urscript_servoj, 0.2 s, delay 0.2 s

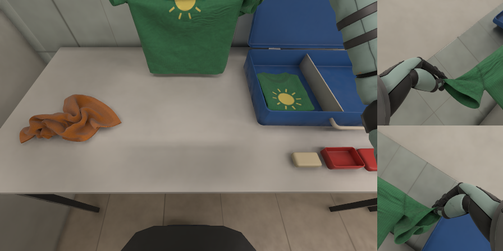R joints 76 46 -19 76 61 -55 41, 761 -208 343, 59 34 -73, 76 5 64, 0, tips 11 36 104, 18 39 104, 3 39 106. L joints 88 64 -50 72 88 -33 23, 757 238 363, 59 -34 -73, -71 21 -67, 0, tips 12 -45 100, 19 -48 107, 4 -33 99. Torso joints 174. Base. Head 0 44. Camera 186 0 497, 55 0 -84, 0 -100 0
servoj([1.3201, 0.8072, -0.3378, 1.3335, 1.0717, -0.9597, 0.7095]) # right
rq_move(255) # right
set_thumb([0.011, 0.036, 0.104]) # right
set_index([0.018, 0.039, 0.104]) # right
set_middle([0.003, 0.039, 0.106]) # right
servoj([1.5436, 1.1230, -0.8668, 1.2628, 1.5334, -0.5818, 0.3959]) # left
rq_move(255) # left
set_thumb([0.012, -0.045, 0.100]) # left
set_index([0.019, -0.048, 0.107]) # left
set_middle([0.004, -0.033, 0.099]) # left
set_torso([0.174])
set_base([0.000, 0.000, 0.0000])
set_head([-0.0016, 0.7687])

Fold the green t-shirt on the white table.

servoj([1.2334, 0.8228, -0.3438, 1.4374, 1.0583, -0.9998, 0.7695]) # right
rq_move(254) # right
set_thumb([0.017, 0.064, 0.088]) # right
set_index([0.014, 0.019, 0.093]) # right
set_middle([0.004, 0.028, 0.099]) # right
servoj([1.4675, 1.1867, -0.8864, 1.3759, 1.4998, -0.5610, 0.4643]) # left
set_thumb([0.017, -0.062, 0.089]) # left
set_index([0.016, -0.024, 0.095]) # left
set_middle([0.004, -0.035, 0.100]) # left
set_base([0.000, 0.000, 0.0001])
